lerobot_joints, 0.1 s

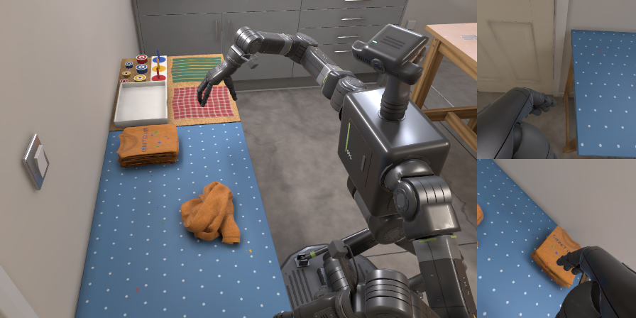R joints 107 82 -77 115 86 -76 25, 448 -362 1023, 1 0 -100, 98 18 0, 96, tips 15 -12 123, 21 106 124, 4 106 125, -13 107 122, -28 104 102. L joints 7 61 38 121 87 -101 55, 361 380 981, -5 -59 -81, -91 -31 29, 96, tips 15 12 123, 21 -106 124, 4 -106 125, -13 -107 122, -28 -104 102. Torso joints 218. Base. Camera 564 726 1714, -13 -74 -66, -99 16 2
{"right_j1.pos": 107.1, "right_j2.pos": 81.8, "right_j3.pos": -77.3, "right_j4.pos": 115.4, "right_j5.pos": 85.9, "right_j6.pos": -76.3, "right_j7.pos": 24.7, "right_grip.pos": 100, "right_thumb_x.pos": 15.0, "right_thumb_y.pos": -12.1, "right_thumb_z.pos": 123.0, "right_index_x.pos": 21.1, "right_index_y.pos": 105.7, "right_index_z.pos": 124.2, "right_middle_x.pos": 4.0, "right_middle_y.pos": 106.4, "right_middle_z.pos": 125.3, "right_ring_x.pos": -12.5, "right_ring_y.pos": 106.8, "right_ring_z.pos": 121.6, "right_little_x.pos": -28.2, "right_little_y.pos": 104.4, "right_little_z.pos": 102.2, "left_j1.pos": 7.1, "left_j2.pos": 61.5, "left_j3.pos": 37.7, "left_j4.pos": 121.3, "left_j5.pos": 86.7, "left_j6.pos": -100.9, "left_j7.pos": 54.9, "left_grip.pos": 100, "left_thumb_x.pos": 15.0, "left_thumb_y.pos": 12.0, "left_thumb_z.pos": 123.1, "left_index_x.pos": 21.1, "left_index_y.pos": -105.7, "left_index_z.pos": 124.2, "left_middle_x.pos": 4.0, "left_middle_y.pos": -106.2, "left_middle_z.pos": 125.3, "left_ring_x.pos": -12.6, "left_ring_y.pos": -106.9, "left_ring_z.pos": 121.5, "left_little_x.pos": -28.2, "left_little_y.pos": -104.4, "left_little_z.pos": 102.2, "t1.pos": 218.2, "forward.pos": 0.0, "left.pos": 0.0, "turn_left.pos": 0.0}

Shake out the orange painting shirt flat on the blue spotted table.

{"right_j1.pos": 106.9, "right_j2.pos": 81.8, "right_j3.pos": -77.4, "right_j4.pos": 115.4, "right_j5.pos": 85.8, "right_j6.pos": -76.1, "right_j7.pos": 24.7, "right_grip.pos": 100, "right_thumb_x.pos": 14.9, "right_thumb_y.pos": -12.0, "right_thumb_z.pos": 123.1, "right_index_x.pos": 21.1, "right_index_y.pos": 105.6, "right_index_z.pos": 124.3, "right_middle_x.pos": 3.9, "right_middle_y.pos": 106.3, "right_middle_z.pos": 125.3, "right_ring_x.pos": -12.6, "right_ring_y.pos": 106.7, "right_ring_z.pos": 121.6, "right_little_x.pos": -28.2, "right_little_y.pos": 104.3, "right_little_z.pos": 102.2, "left_j1.pos": 16.2, "left_j2.pos": 57.4, "left_j3.pos": 25.6, "left_j4.pos": 121.1, "left_j5.pos": 84.2, "left_j6.pos": -99.6, "left_j7.pos": 58.6, "left_grip.pos": 100, "left_thumb_x.pos": 15.0, "left_thumb_y.pos": 12.0, "left_thumb_z.pos": 123.1, "left_index_x.pos": 21.1, "left_index_y.pos": -105.7, "left_index_z.pos": 124.2, "left_middle_x.pos": 4.0, "left_middle_y.pos": -106.2, "left_middle_z.pos": 125.3, "left_ring_x.pos": -12.6, "left_ring_y.pos": -106.9, "left_ring_z.pos": 121.5, "left_little_x.pos": -28.2, "left_little_y.pos": -104.4, "left_little_z.pos": 102.2, "t1.pos": 219.3, "forward.pos": 0.0, "left.pos": 0.0, "turn_left.pos": 0.0}
